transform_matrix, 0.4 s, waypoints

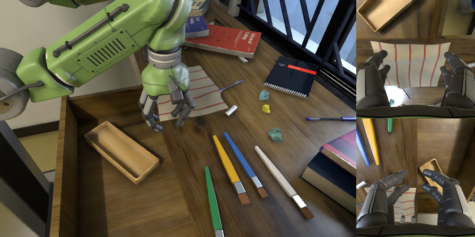R 432 -230 885, -1 0 -100, -100 -1 1, 30, tips 18 -23 146, 18 23 147, -18 23 147, -18 -23 147. L 463 -7 884, 0 1 -100, 3 100 1, 119, tips 18 68 146, 18 -68 147, -18 -68 147, -18 68 147. Base. Camera 340 -605 1256, 22 69 -69, 95 -30 0
right matrix: 0.006 -1.000 -0.005 0.432 -1.000 -0.006 -0.004 -0.230 0.004 0.005 -1.000 0.885; gripper: 0.030; thumb: 0.018 -0.023 0.146; index: 0.018 0.023 0.147; middle: -0.018 0.023 0.147; ring: -0.018 -0.023 0.147
left matrix: -1.000 0.027 -0.004 0.463 0.027 1.000 0.007 -0.007 0.004 0.006 -1.000 0.884; gripper: 0.119; thumb: 0.018 0.068 0.146; index: 0.018 -0.068 0.147; middle: -0.018 -0.068 0.147; ring: -0.018 0.068 0.147
base: 0.000 0.000 0.000

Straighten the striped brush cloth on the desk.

right thumb: 0.018 -0.023 0.147; middle: -0.018 0.024 0.147
left matrix: -1.000 0.027 -0.002 0.463 0.027 1.000 0.007 -0.007 0.003 0.007 -1.000 0.884; gripper: 0.120
base: 0.065 0.010 0.003
